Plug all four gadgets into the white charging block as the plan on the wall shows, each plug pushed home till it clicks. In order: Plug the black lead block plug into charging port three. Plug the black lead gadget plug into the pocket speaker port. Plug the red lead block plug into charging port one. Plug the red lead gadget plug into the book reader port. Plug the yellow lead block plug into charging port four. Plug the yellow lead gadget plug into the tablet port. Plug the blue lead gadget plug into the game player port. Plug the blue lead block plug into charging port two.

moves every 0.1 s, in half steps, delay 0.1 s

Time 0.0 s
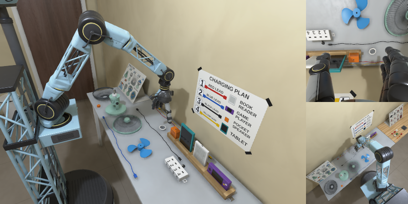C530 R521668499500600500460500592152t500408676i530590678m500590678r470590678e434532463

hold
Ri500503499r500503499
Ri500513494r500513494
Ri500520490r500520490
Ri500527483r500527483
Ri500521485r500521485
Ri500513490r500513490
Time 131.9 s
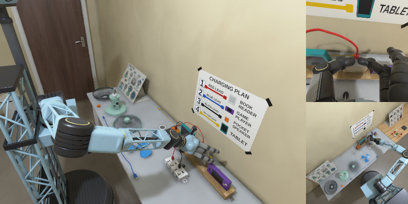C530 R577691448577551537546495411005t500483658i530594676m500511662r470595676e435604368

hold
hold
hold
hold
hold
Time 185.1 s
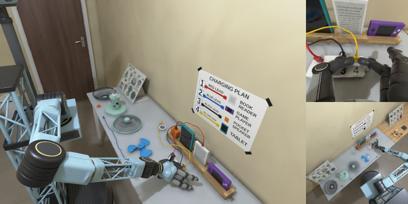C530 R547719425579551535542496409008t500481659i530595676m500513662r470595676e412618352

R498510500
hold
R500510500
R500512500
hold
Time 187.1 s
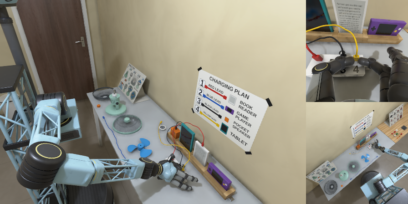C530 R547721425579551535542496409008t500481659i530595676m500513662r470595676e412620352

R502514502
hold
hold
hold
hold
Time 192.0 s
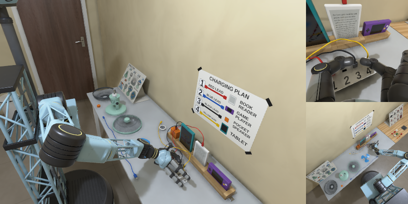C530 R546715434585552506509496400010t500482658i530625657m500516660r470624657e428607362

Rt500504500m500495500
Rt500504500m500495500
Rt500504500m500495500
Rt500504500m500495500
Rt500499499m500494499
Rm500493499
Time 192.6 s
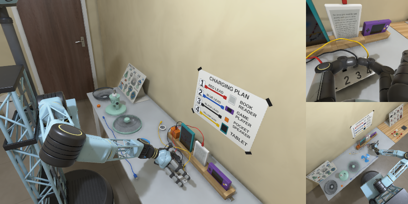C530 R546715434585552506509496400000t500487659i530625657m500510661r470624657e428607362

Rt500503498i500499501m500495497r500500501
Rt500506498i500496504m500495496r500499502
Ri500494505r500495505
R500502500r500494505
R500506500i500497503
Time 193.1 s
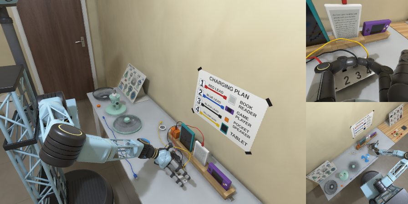C530 R546715434585552506509496400000t500487658i530620661m500508661r470622659e428607362

R500510500i500496503r500498502
R500512500r500496503
R500516500i500498501r500497502
R500520500i500499500r500499501
R500522498t500504498m500493497r500499501
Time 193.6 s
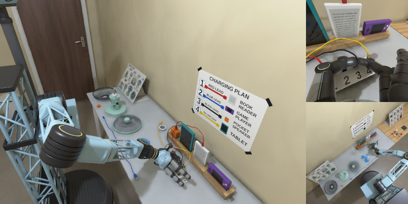C530 R546716434586552506509496400000t500487657i530615664m500509660r470616664e428609362

R500524498m500492496
R502526498t500505498i500500501m500491496r500501499
Ri500499501m500491496r500501499
Ri500498502m500490496r500499500
hold
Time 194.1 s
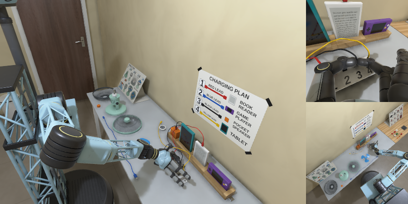C530 R546717434585552506509496400000t500487656i530614666m500509659r470616664e428609362

Rt500507498i500498501m500488496r500496503
hold
Rt500508498i500498501m500487495r500496503
Rt500508497i500498501m500486494
hold
R501520496t500507497m500488494
R499514496t500501499i500506496m500496497r500505496
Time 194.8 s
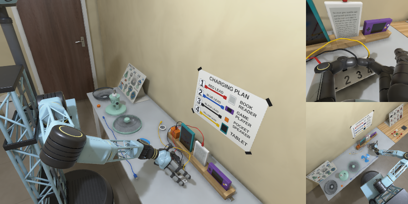C530 R546717434585552506509496400000t500487656i530610668m500509659r470611668e428609362

R499508496t500493501i500511492m500507501r500511491
R502504498t500491502i500513490m500512502r500513490
R502502500t500490502m500513502
Rt500491503i500505496m500507501
R494502501t500493502m500502500
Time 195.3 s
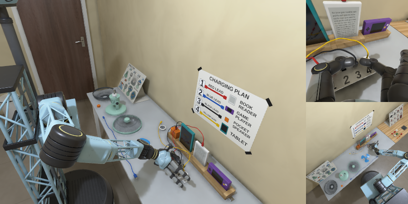C530 R546717433585552506509496400018t500479657i530623658m500520660r470625657e428609362

R483500497t500495501
R464500495
R443500492
R430500488t500502500
R432500488t500503500e447504472
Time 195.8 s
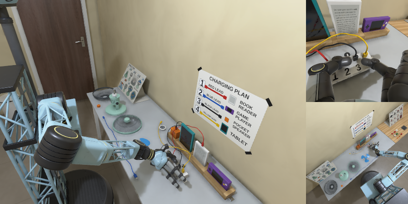C530 R536717432585552506509496400024t500474658i530625657m500521660r470625657e420608358

R445502491
R464502495t500502500
R481500498
hold
hold
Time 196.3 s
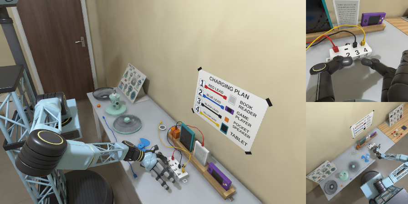C530 R526717430585552506509496400021t500477658i530625657m500521660r470625657e413608354

hold
hold
hold
R491476508488492502500t500497500m500503500
R481448516477482505500e507400531
R472422524467474507500m500502500e487380533
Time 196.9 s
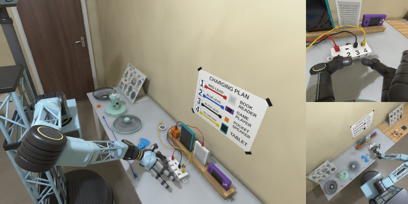C530 R524711432584554507515488402025t500475658i530625657m500523660r470625657e414598358

R469414525463468508500e471380537
R470420531461464508500e470384543
R474430540461462508500e480390551
R478446541463462508500e496392566
R481458543464462506500e505400573
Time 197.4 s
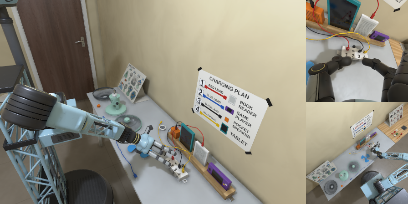C530 R516692441577562512546457422026t500474658i530625657m500523660r470625657e409568370

R484468548464462506500e510410578
R484474550464460506500e516414586
R485482554466458505500e521420592
R488486558466458503500e523430591
R490492557468458503500e523442589
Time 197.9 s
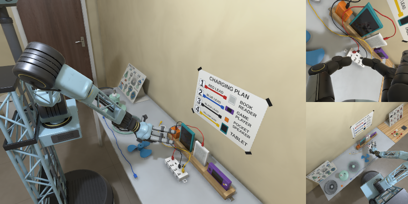C530 R512686455569570518570440463026t500474658i530625657m500523660r470625657e413546393

R490496559468456503500e523450587
R488498560468456503500e523458581
R488498560469456500500e521462577
R490498559471454500500
R491498561473454500500
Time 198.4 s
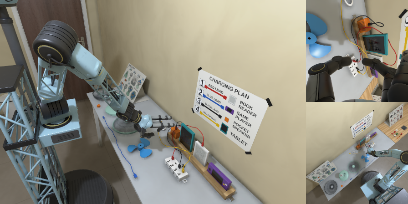C530 R508685471560576524576436513026t500474658i530625657m500523660r470625657e419535414

R491498561473454500500
R490502559475452499500
R494504559477452497500
R496506558477452497500
R498508560477450497500
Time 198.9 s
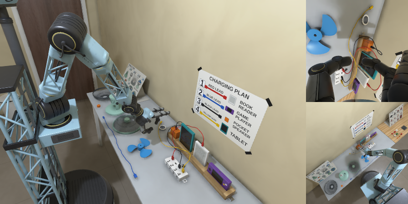C530 R506686488550581531557443559026t500474658i530625657m500523660r470625657e424531430

R498510560478450494500
R502512557482450494500
R502514559482450494500
R507516560484450493500
R507520560484450493500
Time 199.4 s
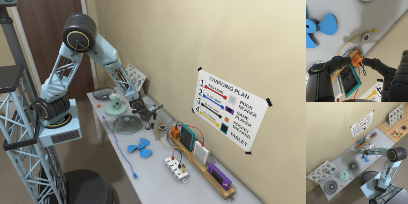C530 R506690504539585537518454587026t500474658i530625657m500523660r470625657e432534438

R510524557486450491500
R512526559488448490500
R514528558489448488500
R518530555491448488500
R519534559491448488500
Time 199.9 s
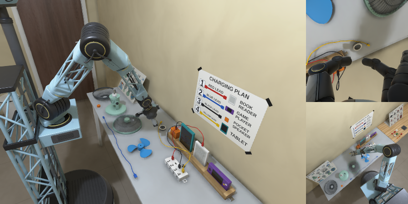C530 R510697520527586543469466589026t500474658i530625657m500523660r470625657e446544440

R523536559493450487500
R525540558495450487500
R527544558495448487500
R528546555497450486500
R528544555499452484500e558588486
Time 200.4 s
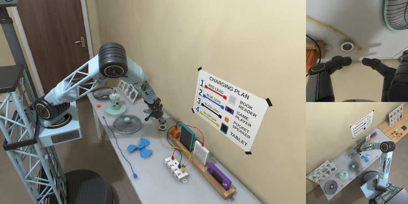C530 R516709536515586548427477564026t500474658i530625657m500523660r470625657e463565436

R524538546501458485500e547580488
R521532541501466487500e538574488
R516524527500476492500e527556490
R510514520501484494500e519542494
R504508511501490496500e509522496
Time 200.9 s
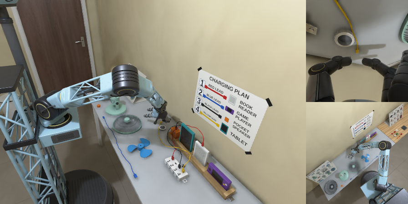C530 R521717546509585552409485539026t500474658i530625657m500523660r470625657e472583433

Re502506500
hold
hold
hold
R502520518
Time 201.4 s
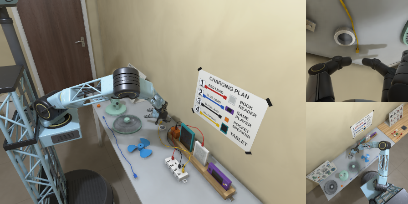C530 R521717546509585552408486538026t500474658i530625657m500523660r470625657e473584433

R504540536
R503554542
R504552536
R501542524
R501532512
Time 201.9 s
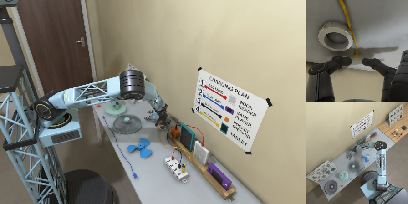C530 R522729556508585552408486538026t500474658i530625657m500523660r470625657e479592444

R500516502
R498510498
hold
hold
Rt500501502m500498500
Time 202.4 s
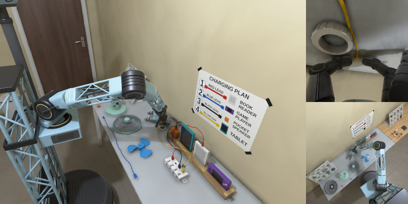C530 R522731556509585552408487538025t500475656i530625657m500523660r470625657e479592446

R493508497t500504502m500495500
Rm500495500
R493510497t500503501m500495500
Rt500502501m500495500
Rt500502501m500495500
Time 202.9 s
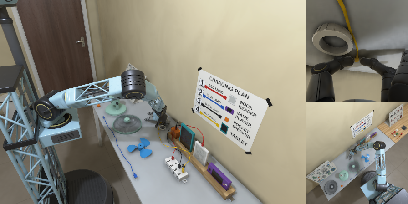C530 R522731555509585552408487538014t500480656i530625657m500517660r470625657e479591446

Rm500495500
Rt500502502m500495500
Rt500503502m500495500
R494508501t500498501m500499499
R494508501t500501500i500498502m500495497r500499501
R494504501i500495504r500497502
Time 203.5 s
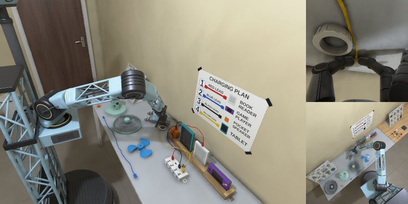C530 R522731555509585552408487538008t500481656i530625657m500512660r470625657e479591446

R496498501t500503500m500495498r500497503
R496490501i500497503r500497503
R498484500i500497502r500496504
R500476500t500504498i500496503m500495497r500498502
R500474500t500505498i500495503m500494497r500498502
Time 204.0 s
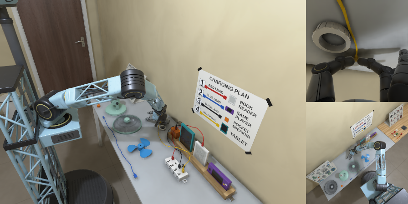C530 R521727556509585552408486538006t500481658i530617663m500511660r470619662e478590444

R500472498i500494505m500493497r500497502
R500470500t500506497i500493505m500492496r500496503
R500474500t500506497i500492505m500491496r500496503
R500482500t500507496i500495503m500490495r500493505
Ri500494503m500489494
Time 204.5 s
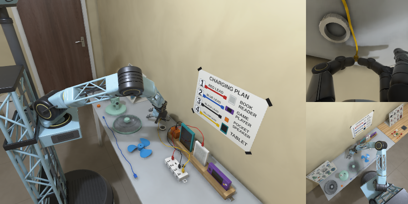C530 R522721555509585552409486538006t500482658i530608669m500511661r470614666e476586442

Rt500508496i500494503m500488494r500494504
Ri500493504m500487493r500495503
Rt500509495i500494503r500495503
R498498498500502502500i500495503m500486492r500494503
R494488493501510504500i500496502r500494503
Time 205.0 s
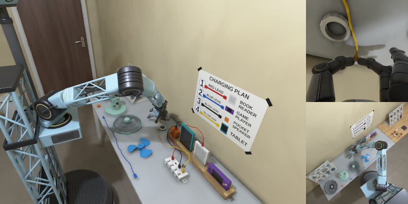C530 R521720555508585552409486538006t500482658i530599674m500511661r470605672e476586442

R489476486501518506500i500497502r500494503
R483466479502526508500t500510494i500497501m500485492r500494503
R478462474502532512500t500512493m500483490r500495502
R478458472502534512500i500501500m500482490
R480458472504534511500t500513493i500503499m500481489r500501500
